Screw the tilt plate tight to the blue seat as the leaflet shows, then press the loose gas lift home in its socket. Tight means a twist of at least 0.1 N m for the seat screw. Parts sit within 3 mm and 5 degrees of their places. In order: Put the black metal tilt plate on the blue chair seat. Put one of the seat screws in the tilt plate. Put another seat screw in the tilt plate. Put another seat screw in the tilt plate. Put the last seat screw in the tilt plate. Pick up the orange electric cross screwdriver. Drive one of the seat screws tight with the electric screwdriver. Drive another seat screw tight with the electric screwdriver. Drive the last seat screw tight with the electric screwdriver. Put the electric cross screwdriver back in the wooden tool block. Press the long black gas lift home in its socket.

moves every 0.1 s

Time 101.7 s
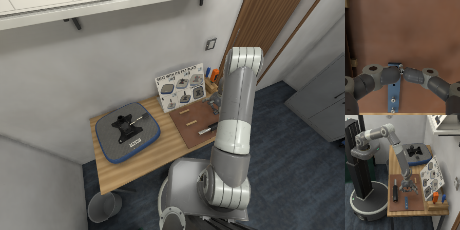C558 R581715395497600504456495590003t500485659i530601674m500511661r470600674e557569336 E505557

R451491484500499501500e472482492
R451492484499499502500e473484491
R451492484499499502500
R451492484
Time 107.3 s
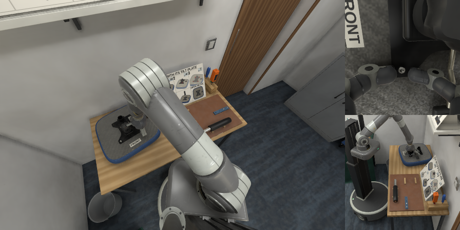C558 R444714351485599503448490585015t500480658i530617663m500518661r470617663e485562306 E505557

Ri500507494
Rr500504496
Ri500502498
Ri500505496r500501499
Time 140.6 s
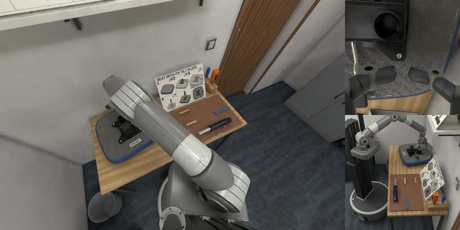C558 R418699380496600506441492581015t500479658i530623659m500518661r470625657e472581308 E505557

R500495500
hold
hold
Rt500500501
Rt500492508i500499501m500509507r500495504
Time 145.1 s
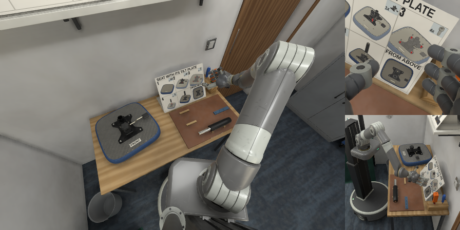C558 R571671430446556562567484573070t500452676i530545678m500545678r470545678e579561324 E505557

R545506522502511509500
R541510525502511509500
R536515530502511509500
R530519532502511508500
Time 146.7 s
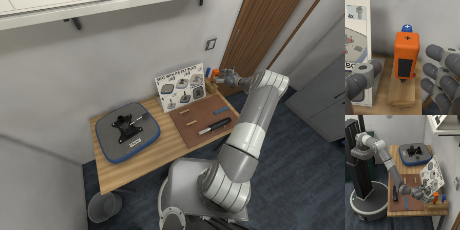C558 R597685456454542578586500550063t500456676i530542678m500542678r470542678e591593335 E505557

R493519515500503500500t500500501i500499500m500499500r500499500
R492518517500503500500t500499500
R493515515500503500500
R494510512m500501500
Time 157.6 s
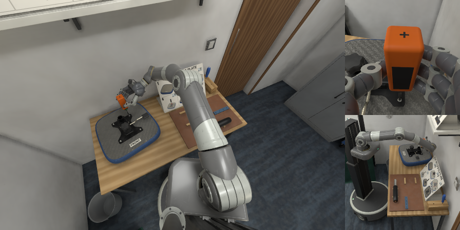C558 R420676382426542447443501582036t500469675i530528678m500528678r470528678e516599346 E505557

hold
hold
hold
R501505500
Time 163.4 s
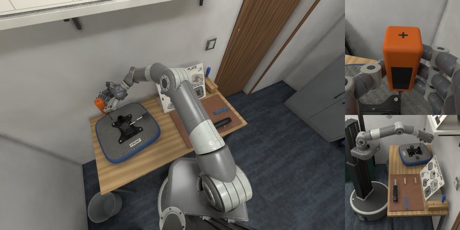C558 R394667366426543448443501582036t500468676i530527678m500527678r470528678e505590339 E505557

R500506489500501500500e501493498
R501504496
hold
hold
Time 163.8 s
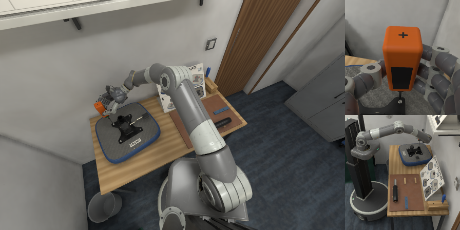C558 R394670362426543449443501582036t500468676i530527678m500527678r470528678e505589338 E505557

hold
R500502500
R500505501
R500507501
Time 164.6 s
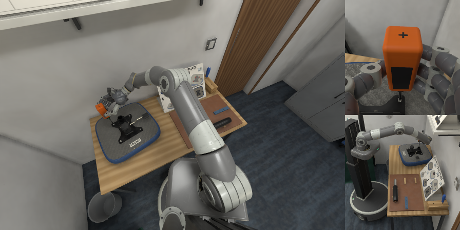C558 R394675363426543448443501582036t500468676i530527678m500527678r470528678e504592339 E505557

R501504500
R501503500
R501503500
R500504500
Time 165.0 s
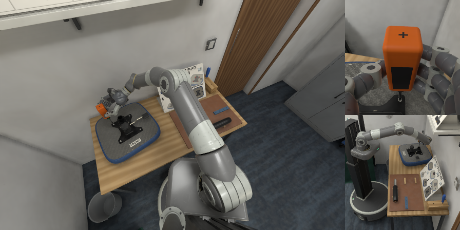C558 R394675363426543448443501582036t500468676i530527678m500527678r470528678e504593340 E505557

R500505500
R501506500
R501507500
hold
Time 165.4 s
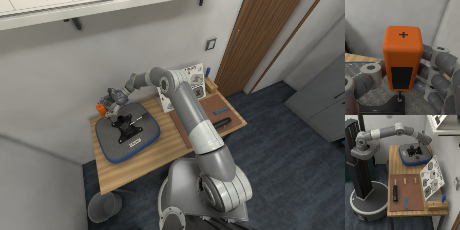C558 R394676363426542448443501582036t500468676i530527678m500527678r470527678e504594340 E505557

hold
hold
hold
hold
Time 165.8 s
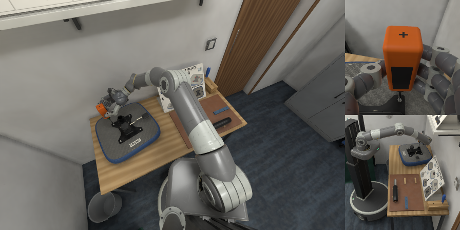C558 R394676363426542448443501582036t500468676i530527678m500527678r470527678e504594340 E505557

hold
R501507499
hold
hold
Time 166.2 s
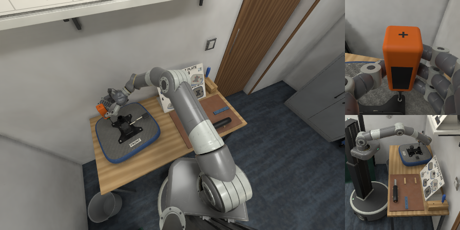C558 R394676363426542448443501582036t500468676i530527678m500527678r470528678e504594340 E505557

R500506500
hold
hold
hold
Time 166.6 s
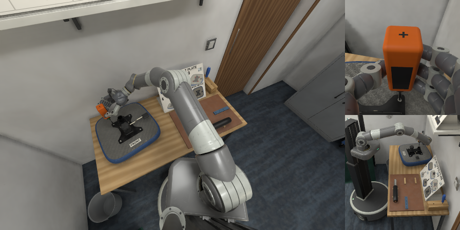C558 R394676363426542448443501582036t500468676i530527678m500527678r470527678e504594340 E505557

hold
R501506500
hold
hold
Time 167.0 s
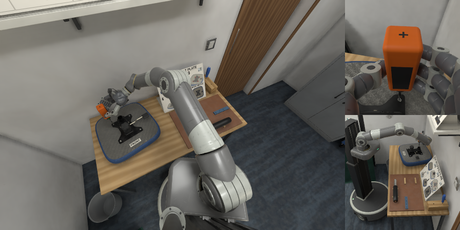C558 R394676363426542448443501582036t500468676i530527678m500527678r470527678e504594340 E505557

hold
hold
hold
hold
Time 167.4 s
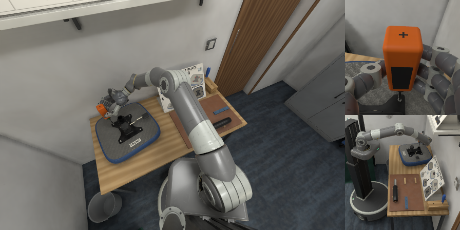C558 R394676363426542448443501582036t500468676i530527678m500527678r470527678e504594340 E505557

hold
hold
hold
hold
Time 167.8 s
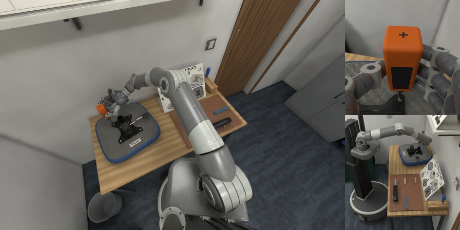C558 R394676363426542448443501582036t500468676i530527678m500527678r470527678e504594340 E505557

R500505499
hold
hold
R501505500
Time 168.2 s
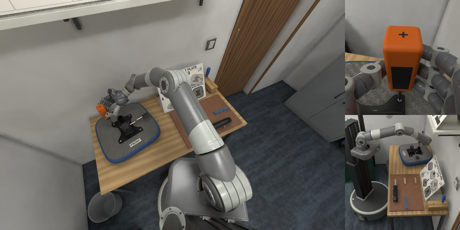C558 R394677363426543448443501582036t500468676i530527678m500527678r470527678e504594340 E505557

hold
hold
hold
hold
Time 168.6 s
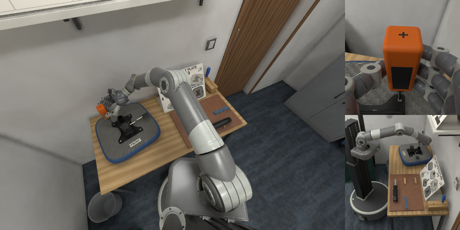C558 R394677363426543448443501582036t500468676i530527678m500527678r470528678e504594340 E505557

hold
hold
hold
hold
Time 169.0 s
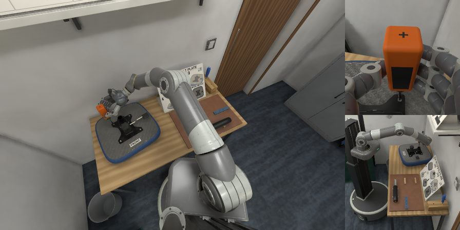C558 R394677363426543448443501582036t500468676i530527678m500527678r470528678e504594340 E505557

hold
hold
hold
hold
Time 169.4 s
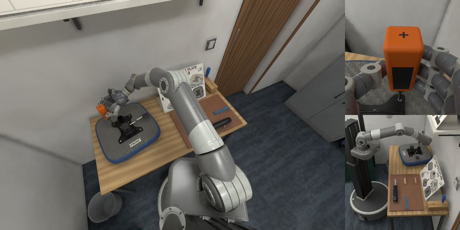C558 R394677363426543447442501582036t500469675i530527678m500528678r470528678e504595340 E505557

hold
hold
hold
hold
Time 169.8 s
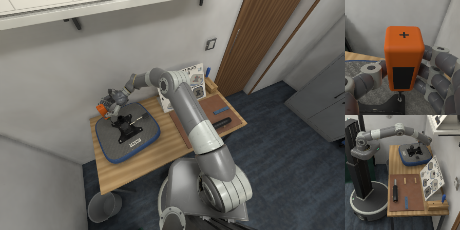C558 R394677363427543447442501581036t500469675i530527678m500528678r470529678e504595340 E505557

hold
R500505500
hold
hold
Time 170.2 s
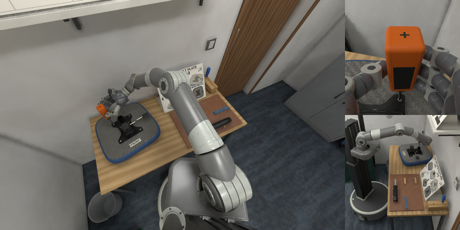C558 R394677363427543447442501581035t500469675i530527678m500528678r470529679e503595340 E505557

hold
hold
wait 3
R500505500500501500500
R500504500500500500500
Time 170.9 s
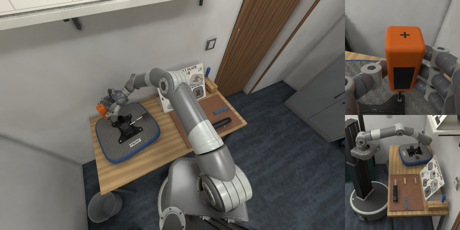C558 R394677363427542447441500581035t500469675i530527678m500528678r470529679e503596340 E505557

R500503500500499499500
R500501500500498499500
R500500500499497499500
R500498500500497500500
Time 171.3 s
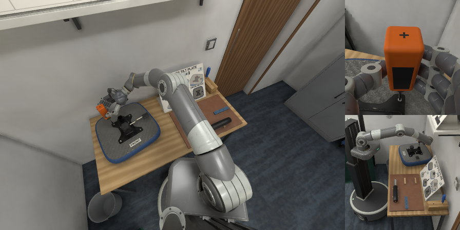C558 R394677363430543443438501578036t500469675i530527678m500528678r470528678e502598340 E505557

R500495500500498500500
R500493500
R500491500
R501492500
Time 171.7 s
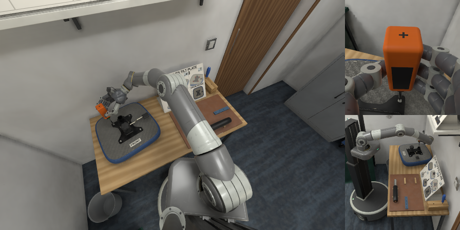C558 R394674363431543442436501577036t500468675i530527678m500528678r470528678e501598339 E505557

R501494499
R503495496
R508492489
R512490481500501500500
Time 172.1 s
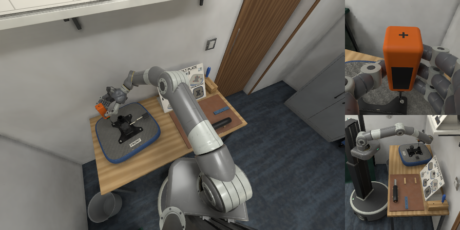C558 R396672361431543442436501577036t500468675i530527678m500528678r470528678e504593339 E505557

R518490472500502500500
R523491465500502500500
R525492461500502500500
R525493460500502500500e519465488
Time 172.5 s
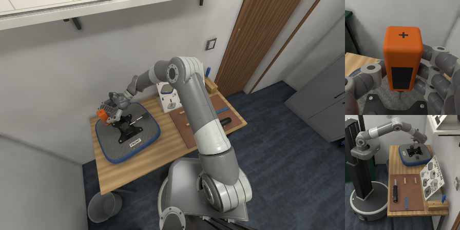C558 R404668346428543445440501580036t500468675i530527678m500527678r470528678e513576336 E505557

R524496463500501500500e516471488
R521498467499501500500
R516501475499501500500
R511503484
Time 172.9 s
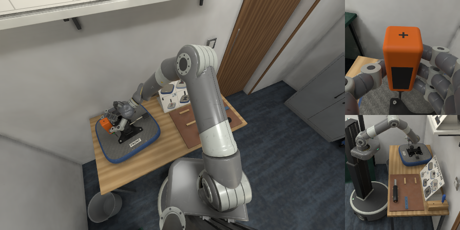C558 R413668332426542447442501582036t500468675i530527678m500527678r470528678e520565332 E505557

R505504492
R502504497
hold
R500500500
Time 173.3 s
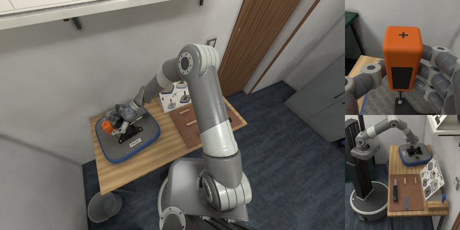C558 R415669329427542447442501581036t500468676i530527678m500527678r470528678e521566332 E505557

hold
hold
R501502501
R501505501
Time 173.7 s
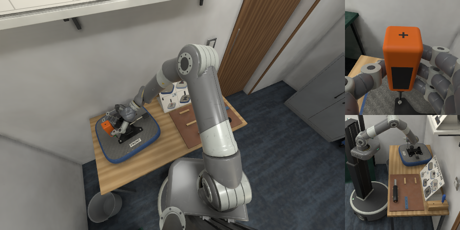C558 R415670330427542447442501581036t500468676i530527678m500527678r470528678e521566332 E505557

R500507500
R500508500
R500507500
R501505500
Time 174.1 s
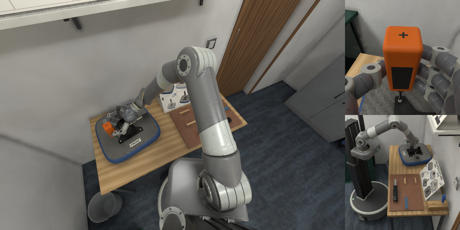C558 R415674330427542447442501581036t500468676i530527678m500527678r470528678e520569334 E505557

R501504500
R501504500
R500504500
R500504500
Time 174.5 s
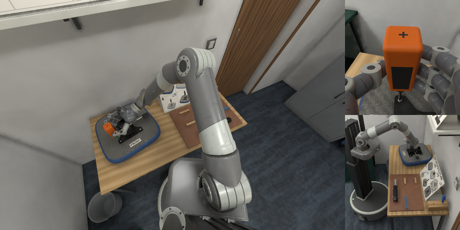C558 R414675330427542447442501581036t500468675i530527678m500527678r470528678e520570335 E505557

R501505500
R501507500
hold
R501508500
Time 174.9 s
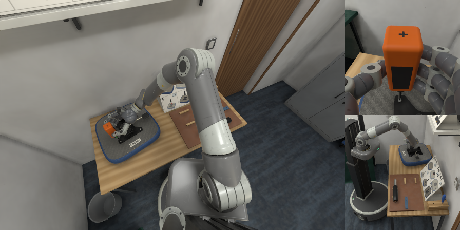C558 R414675330426542447442501581036t500468675i530527678m500527678r470528678e519571335 E505557

hold
R500508500t500529488i500485495m500485495r500484495
hold
hold
